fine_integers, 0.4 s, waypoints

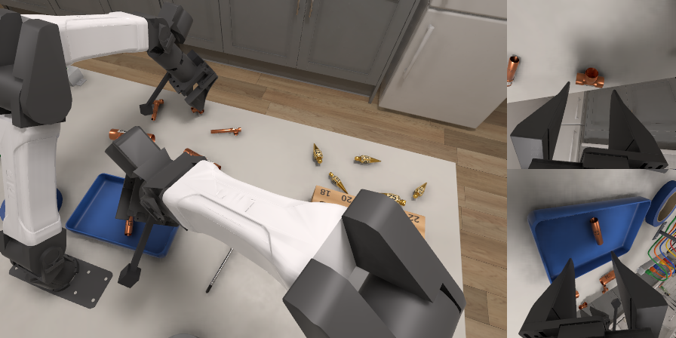R 194 170 73, 17 58 -80, -34 79 51, 53. L 553 240 32, 40 -26 -88, 59 81 3, 59. Camera 58 -100 579, 52 17 -84, 33 -95 0
19387,17019,7264,-4003,27206,8401,5297,55294,24009,3213,8260,25236,-1746,5863

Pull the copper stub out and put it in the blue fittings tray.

17746,11606,11879,-3962,27209,8387,5997,53332,24201,9457,8254,25043,-1673,5863
